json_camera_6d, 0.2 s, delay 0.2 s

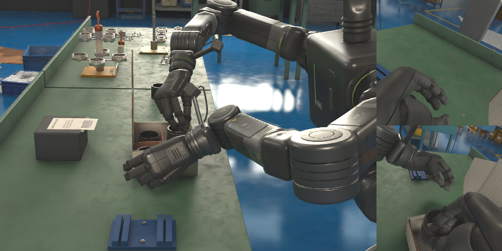R -10 0 1207, 22 97 7, -58 18 -80, 1, tips 15 39 124, 24 54 125, 6 55 125, -10 42 56, -22 41 51. L -112 92 1066, -64 38 67, 62 -27 74, 13, tips 15 -33 124, 24 -61 125, 6 -61 126, -9 -41 66, -21 -39 59. Base. Camera 548, 3 -93 -37
{"right": {"position": [-0.010, 0.000, 1.207], "rotation": [0.789, -0.134, -0.600, -0.576, 0.182, -0.797], "gripper": 0.001, "thumb": [0.015, 0.039, 0.124], "index": [0.024, 0.054, 0.125], "middle": [0.006, 0.055, 0.125], "ring": [-0.010, 0.042, 0.056], "little": [-0.022, 0.041, 0.051]}, "left": {"position": [-0.112, 0.092, 1.066], "rotation": [-0.462, -0.885, 0.057, 0.616, -0.274, 0.739], "gripper": 0.013, "thumb": [0.015, -0.033, 0.124], "index": [0.024, -0.061, 0.125], "middle": [0.006, -0.061, 0.126], "ring": [-0.009, -0.041, 0.066], "little": [-0.021, -0.039, 0.059]}, "base": [0.000, 0.000, 0.000]}

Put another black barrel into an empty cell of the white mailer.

{"right": {"position": [-0.012, 0.042, 1.224], "rotation": [0.785, -0.139, -0.604, -0.578, 0.186, -0.795], "gripper": 0.000, "thumb": [0.017, 0.055, 0.118], "index": [0.022, 0.046, 0.123], "middle": [0.006, 0.048, 0.121], "ring": [-0.010, 0.042, 0.056], "little": [-0.021, 0.040, 0.051]}, "left": {"position": [-0.112, 0.091, 1.066], "rotation": [-0.462, -0.885, 0.057, 0.616, -0.274, 0.739], "gripper": 0.013, "thumb": [0.015, -0.033, 0.124], "index": [0.024, -0.061, 0.125], "middle": [0.006, -0.061, 0.126], "ring": [-0.010, -0.041, 0.065], "little": [-0.021, -0.039, 0.059]}, "base": [0.000, 0.000, 0.000]}
